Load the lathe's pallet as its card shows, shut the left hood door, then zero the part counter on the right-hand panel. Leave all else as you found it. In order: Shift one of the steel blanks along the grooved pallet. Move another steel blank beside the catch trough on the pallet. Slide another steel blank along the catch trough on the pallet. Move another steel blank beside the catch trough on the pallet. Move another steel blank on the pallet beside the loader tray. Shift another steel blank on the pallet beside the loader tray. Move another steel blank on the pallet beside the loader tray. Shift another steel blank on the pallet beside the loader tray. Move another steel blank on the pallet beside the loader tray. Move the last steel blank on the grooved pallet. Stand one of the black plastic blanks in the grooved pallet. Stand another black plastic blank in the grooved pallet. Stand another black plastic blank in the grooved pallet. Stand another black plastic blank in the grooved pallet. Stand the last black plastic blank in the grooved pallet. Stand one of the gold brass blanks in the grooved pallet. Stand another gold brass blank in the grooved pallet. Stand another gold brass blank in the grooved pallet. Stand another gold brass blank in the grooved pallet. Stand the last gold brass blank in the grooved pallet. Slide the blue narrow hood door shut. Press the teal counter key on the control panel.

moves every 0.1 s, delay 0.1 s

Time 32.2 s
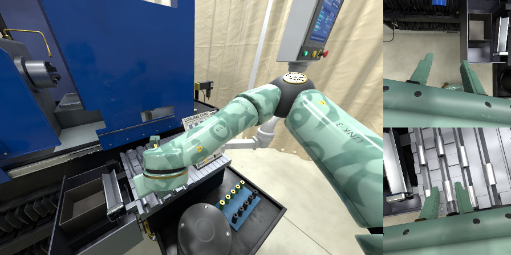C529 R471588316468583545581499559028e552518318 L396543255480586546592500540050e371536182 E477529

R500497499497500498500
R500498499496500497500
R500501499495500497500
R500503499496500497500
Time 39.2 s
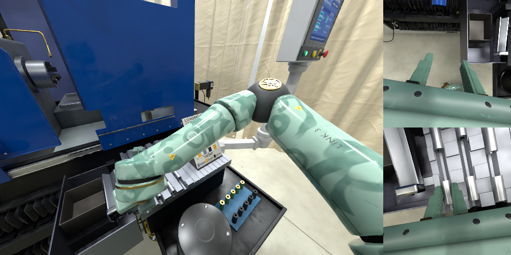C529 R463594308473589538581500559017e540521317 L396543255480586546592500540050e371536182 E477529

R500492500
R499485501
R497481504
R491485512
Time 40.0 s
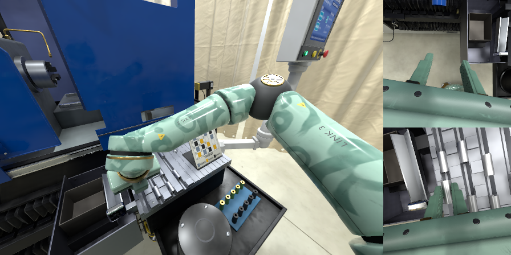C529 R457588317473589538581500559017e539519316 L396543255480587546592500540050e371536182 E477529

hold
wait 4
R501499499
hold
hold
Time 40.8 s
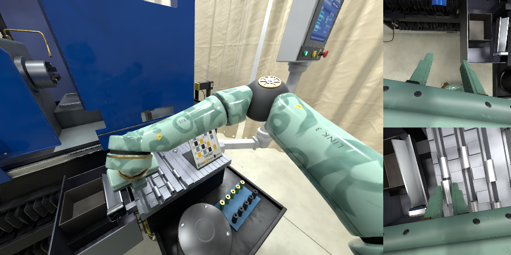C529 R456589318472588538581500559017e539520317 L396543255480587546592500540050e371536182 E477529

R500499499
hold
R500500499
R501506499
R501513500500501499500
R500513500
R500510500
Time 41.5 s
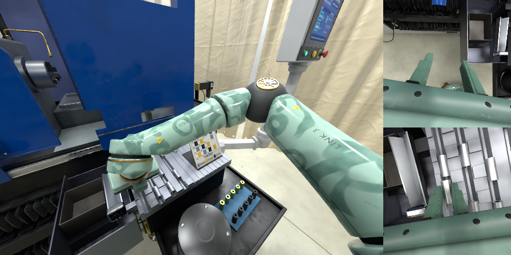C529 R456592318474589538581499558017e537522317 L396543255480586546592500540050e371536182 E477529

R501505499
R501502499500500500511
hold
hold
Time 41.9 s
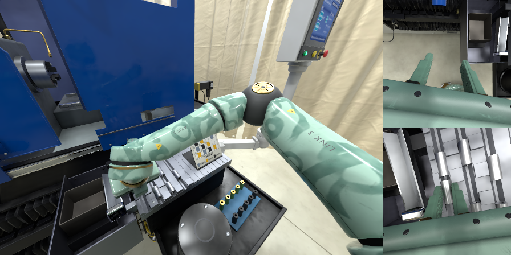C529 R456594318474588538581499558028e537523317 L396543255480586546592500540050e371536182 E477529

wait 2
R500496500
R500492500
R499485501
R497482504
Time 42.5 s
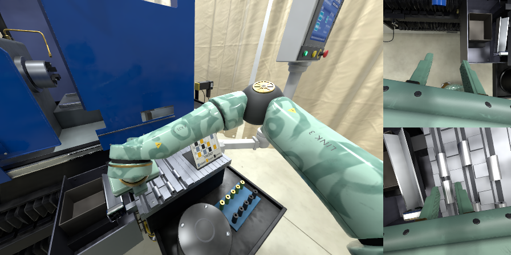C529 R456592318474589538581499558028e538521317 L396543255480586546592500540050e371536182 E477529

R491486513
R486494521
R485500521
R488502516
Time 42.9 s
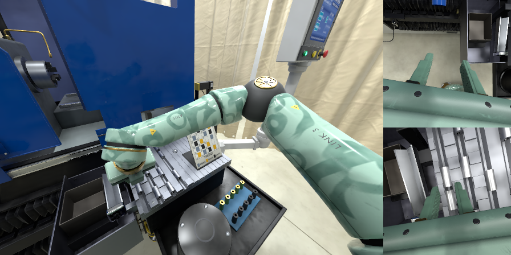C529 R452588324474589538582499558028e535521316 L396543255480586546592500540050e371536182 E477529

R494501509500500501500
hold
R500500500
hold
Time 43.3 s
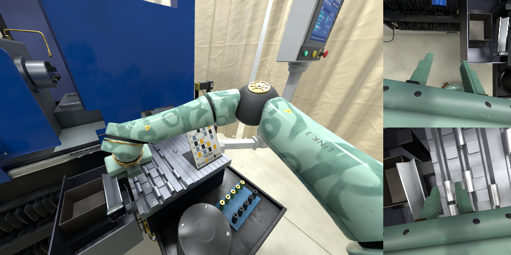C529 R449589328473589538581500558028e534522316 L396543255480586546592500540050e371536182 E477529

hold
hold
R501506500
R501512500501499500500
R500514500
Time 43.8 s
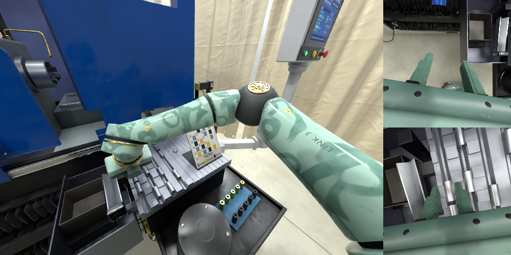C529 R450590328473589538581499558028e534523316 L396543255480586546592500540050e371536182 E477529

R500510500e499508502
R500505499e500507502
R501502499
hold
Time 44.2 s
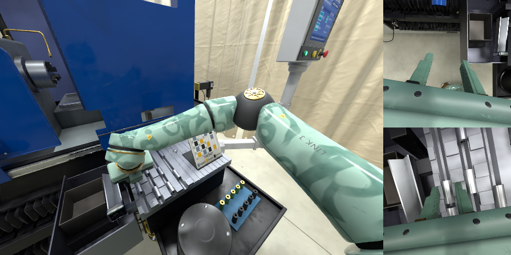C529 R449594327473588539581499559028e534526317 L396543254480587546592500540050e371536182 E477529

hold
R500499500500500500472
hold
hold
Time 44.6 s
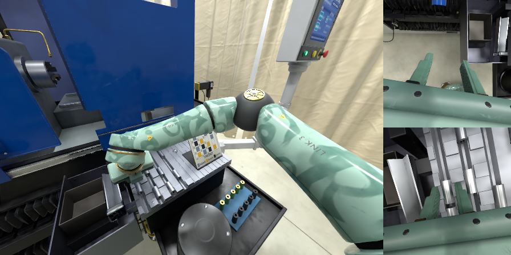C529 R449594328473588539581499559017e534526317 L396543254480586546592500540050e371536182 E477529

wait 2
R501496499
R500491499
R499485501
R497481504
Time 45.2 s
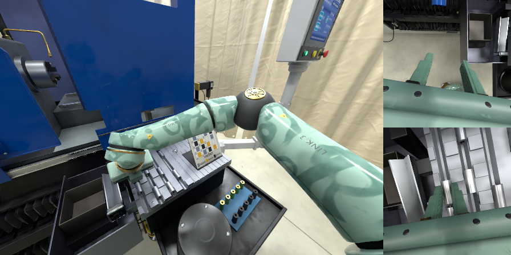C529 R449592328473588539581499559017e534524316 L396543254480586546592500540050e371536182 E477529

R491486513
R484493521
R484500522
R488502518
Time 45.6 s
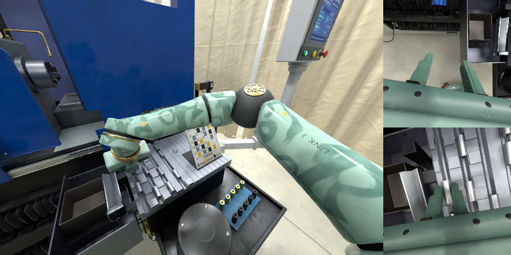C529 R445588334474589538581499559017e530525315 L396543254480587546592500540050e371536182 E477529

R494502510
hold
hold
hold
